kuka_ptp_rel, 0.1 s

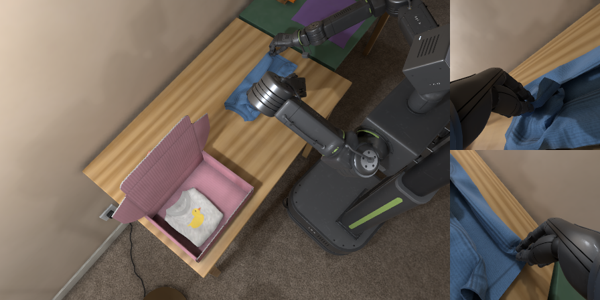R joints 97 37 -118 98 -150 26 -104, 612 -69 21, 27 18 -95, 80 50 33, 0, tips 13 35 105, 19 45 106, 2 43 107, -10 38 102, -23 40 92. L joints 120 18 -142 122 49 -81 143, 515 154 38, 29 16 -94, -83 -46 -33, 0, tips 11 -34 105, 19 -44 106, 3 -44 106, -10 -38 102, -23 -40 92. Torso joints 560. Base. Camera 65 682 1116, 31 -25 -92, -69 -72 -4

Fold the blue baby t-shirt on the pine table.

R: PTP_REL {A1 0.80, A2 -0.63, A3 -0.94, A4 -0.17, A5 1.34, A6 0.14, A7 -0.58}
L: PTP_REL {A1 0.07, A2 0.29, A3 0.34, A4 -0.22, A5 0.95, A6 0.76, A7 -0.95}
